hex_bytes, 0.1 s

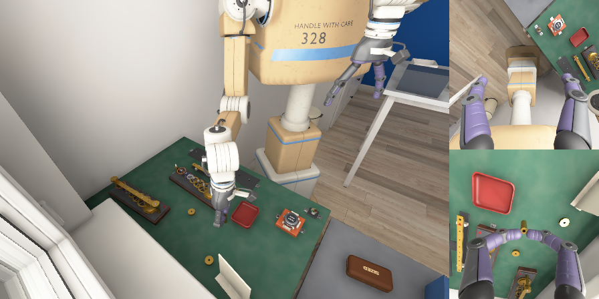R -14 542 342, -1 100 1, -33 0 -95, 6, tips 0 -12 129, 0 11 130. L 338 258 516, 0 100 0, -97 0 -22, 126, tips 0 75 146, 0 -74 147. Base. Camera 1448, -2 64 77, 100 2 0

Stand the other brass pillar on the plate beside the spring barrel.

800800800800800800FBB8008008008008008007FB8007FF8008008000008008008008008008007D688876E
